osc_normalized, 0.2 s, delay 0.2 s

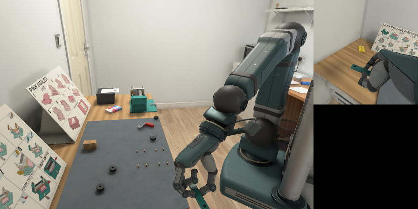R 126 454 167, -33 31 -89, 69 73 0, 3, tips 18 33 106, 18 58 108, 6 44 66. Base. Camera 19 776 527, 51 -76 -39, -83 -56 1

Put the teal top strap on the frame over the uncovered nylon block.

[0.284, 0.029, 0.000, 0.000, -0.001, -0.140, 0.97, 0.000, 0.000, 0.000, 0.000, 0.000, 0.000, 0.000, 0.000, 0.000, 0.000, 0.000, 0.000]
